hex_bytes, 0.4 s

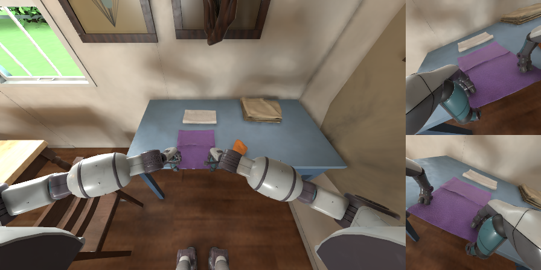R 47 717 376, -20 98 -7, -1 7 100, 44, tips 21 26 153, 30 90 155, 6 90 155. L -147 718 380, 20 98 -6, 2 -6 -100, 44, tips 21 -26 153, 30 -90 155, 6 -89 154. Base. Head 0 50. Camera 1544, 0 77 64, 100 0 0

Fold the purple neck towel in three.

8008008008008008009F78008008008008008007F38017F78008008008008008009F98008008008008008007F47F07FC800800800800800
